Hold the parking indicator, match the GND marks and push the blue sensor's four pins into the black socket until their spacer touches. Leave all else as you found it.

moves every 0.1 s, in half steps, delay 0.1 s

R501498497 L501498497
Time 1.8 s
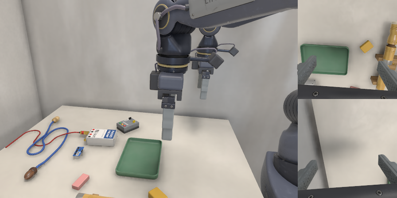C522 R550563426500600500486500401110e620475406 L514558356500600500486500401110e562481296

R502494499 L502494499
R502484499e500486500 L502486499e500486500
R502470499e500470500 L503472498e500470500
R501458497e498458501 L502458496e500458500
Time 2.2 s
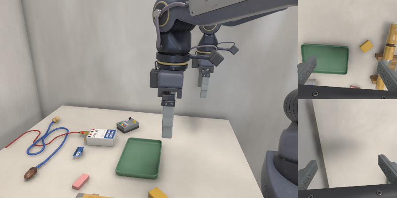C522 R550561427500600500486500401110e620474406 L514556356500600500486500401110e562480296

R502450496e502456499 L501448497e500456500
R502446496e503456498 L501444497e500456500
R502450499e502458499 L502452499e500458500
R501454497e498458501 L502456499e500458500
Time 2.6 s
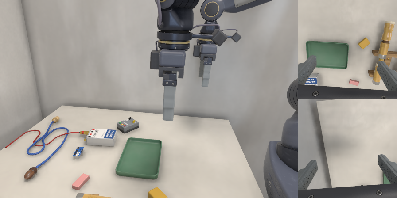C522 R550551426500600500486500401110e620465406 L514546356500600500486500401110e562471296

R501456497e498458501 L502458499e498458501
R502458499e498458501 L502458496e500458500
R502456499e500458500 L502456496e500458500
R502458496e500458500 L501458497e500458500
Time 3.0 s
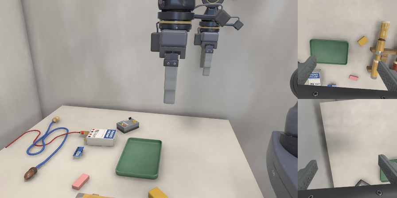C522 R550542427500600500486500401110e620456406 L514537356500600500486500401110e562462296

R502456496e500456500 L501456497e500458500
R502454499e500456500 L502456496e500456500
R502454499e500456500 L503454498e499456498
R502458496e498458501 L502458499e498458501
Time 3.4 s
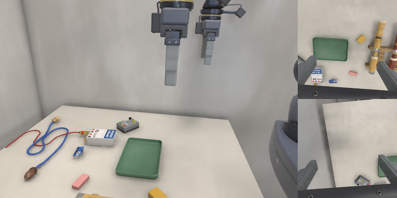C522 R550533427500600500486500401110e621447406 L514528356500600500486500401110e562453296

R502466496e496456500 L501466497e497458502
R501480497e494468501 L501480497e497470502
R502492499
hold
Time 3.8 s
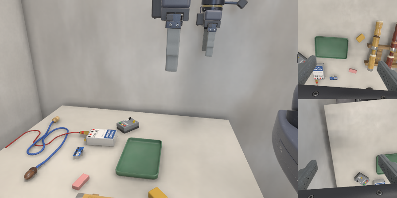C522 R550527426500600500486500401110e620439406 L514523356500600500486500401110e562445296

hold
L503496498
hold
B503500500
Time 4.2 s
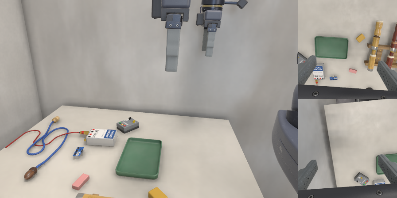C522 R550527427500600500486500401110e620439406 L514523356500600500486500401110e562445296

B514499500
B529498500
B544497500
B553496500
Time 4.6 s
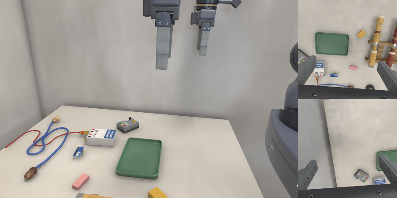C522 R543527428500600500486500401110e614439407 L507522357500600500486500401110e556445297

B558496499
B554496499
B546497500
B534498500
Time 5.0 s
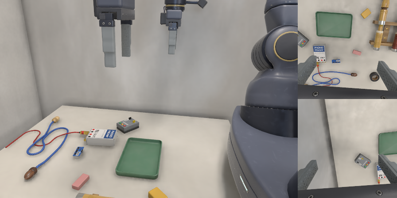C522 R519527433500600500486500401110e592439412 L483523362500600500486500401110e534445302

B518499500
hold
hold
hold
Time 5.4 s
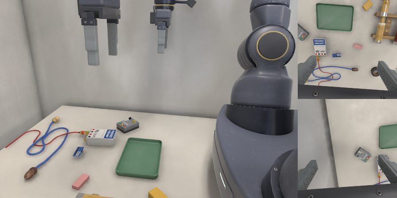C522 R514527434500600500486500401110e584439414 L478522364500600500486500401110e525445304

hold
hold
hold
hold
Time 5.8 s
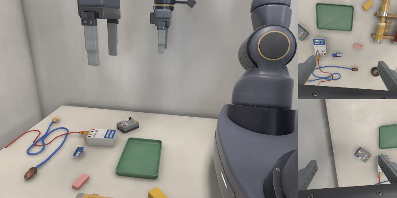C522 R513527434500600500486500401110e583439414 L477523364500600500486500401110e525445304

R494502490500488500460 L500500484501494497470
R483506482500476500460 L495502468502488492500
R469510472500464500460 L488504452502482487500
R462514467500454500500 L487508445503478485500
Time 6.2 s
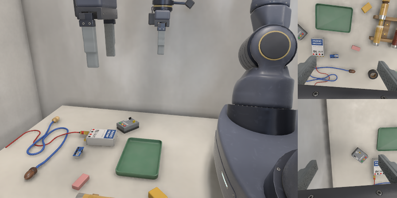C522 R511528432500600500497500400103e582439414 L477523360504600501491501400110e525445303

R453518460500442500470 L488514444502478483500
R449520456501436502500 L488520447502478483500
R448522454501432502500 L484526449504476484500
R448524454500432500500 L483530455505476485500
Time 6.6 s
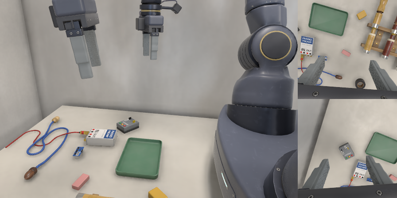C522 R501532424500600500538500408066e572439415 L473527349516599504508502400080e521446297

R448526454500432500500 L482536457507476484500
R448526454498434501500 L483540463507478484500
R448526454499432503500 L483544466507478484500
R449526456501432502500 L484542472505478485500
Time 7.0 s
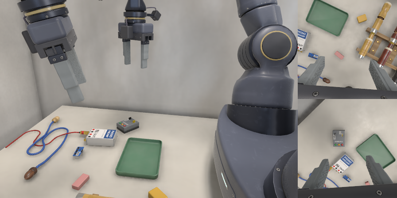C522 R489538415501600500578499437066e560442416 L469535341525596512525505403080e516449293

R449528456500432500500 L486536480506482487500
R449530456500432500500 L490528487505486493500
R451532457498432501500 L496514493502492496500
R451532457499432503500
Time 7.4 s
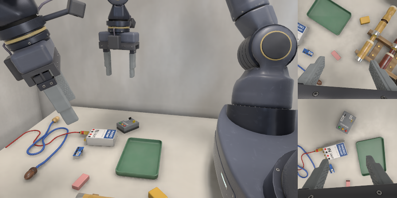C522 R478545406501600500598499482066e547446416 L466542337531593519537506407080e510453291

R450534458499432503500
R450536458500432500500 L502498499
R453536460500432500500
R452538458501430502500
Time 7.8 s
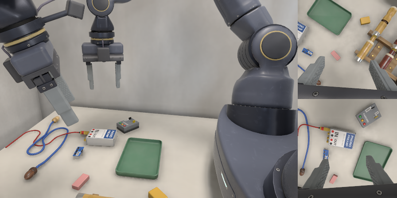C522 R468552397501600500595499531066e534452416 L466542337531593519538506408080e510453291

R453540460499432503500
R456540461498434501500
R457544463500434500500
R457546463501432502500
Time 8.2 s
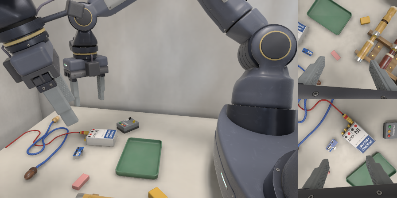C522 R458561389501600500569500573066e522461415 L466542337531593519538506408080e510453291

R458548464499432503500
R460548468498434501500
R468544473500442500500
R474540476501450502500
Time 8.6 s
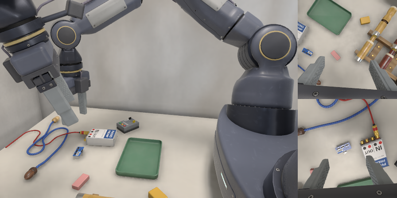C522 R449571382501600500527500596066e511473412 L466542337531593519538506408080e510453291

R482530481499462503500
R488522488498472501500
R495510496500486500500
R499502498
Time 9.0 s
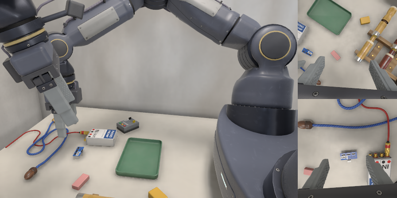C522 R445577379501600500502500600066e506480411 L466542337531593519538506408080e510453291

hold
hold
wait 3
R504496500 L503498498
hold
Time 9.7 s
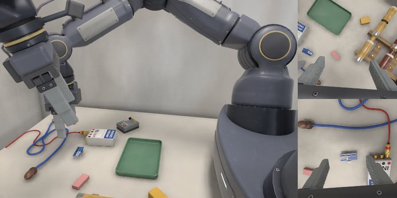C522 R445577379500600500502500600066e506481411 L466542337531593519538506408080e510453291

hold
hold
R503514501499500491500
R505530501499500482500
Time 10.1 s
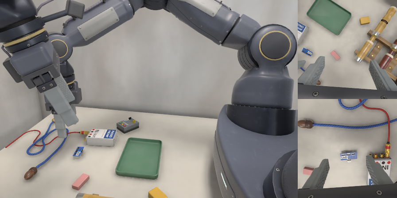C522 R445577379501600500502500600066e506480411 L466542337531593519538506408080e510453291

R510546501500500472500
R513550499501500469500
R518552499500498468500
R521548500500498468491
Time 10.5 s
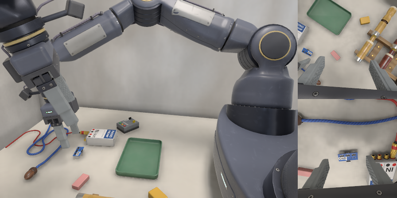C522 R447587379520598500502500600066e500492407 L466542337531593519538506408080e510453291

R521542500499500470500
R518532499499500478500
R513522499501500486500
R509516499501500490500
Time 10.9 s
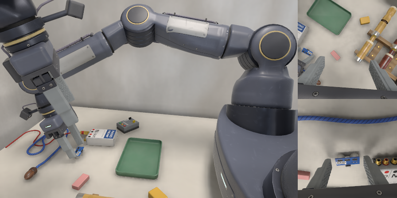C522 R450595379539592499501501600057e495506402 L466542337531593519538506408080e510453291

R506508499
hold
R503498501500500500500
hold
hold
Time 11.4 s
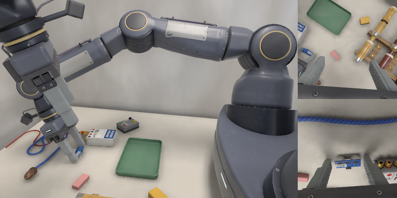C522 R451597379542591499501500600057e494510400 L466542337531593519538506408080e510453291

R503498501500500500460
R503498501500500500460
R502498499500500500460
R502498499500500500460
R502498499500498500490
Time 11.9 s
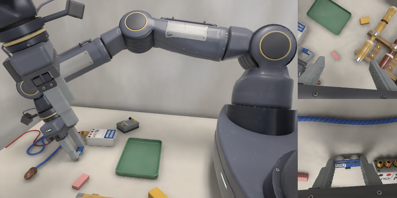C522 R451597379542591499501500600044e494510400 L466542337531593519538506408080e510453291

R503498501500500500490
R503498501500500500490
hold
hold
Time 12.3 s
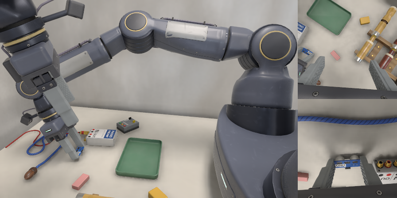C522 R451597379542591499501500600044e494510400 L466542337531593519538506408080e510453291

R502500499
hold
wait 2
R503478501
R504456502501502502500
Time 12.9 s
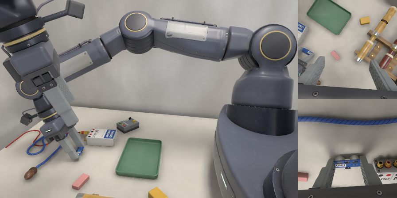C522 R451596379542591500501500600044e494510400 L466542337531593519538506408080e510453291

R510438508502506511500
R516434516500514521500
R523440531503524533500
R529448538506532543500
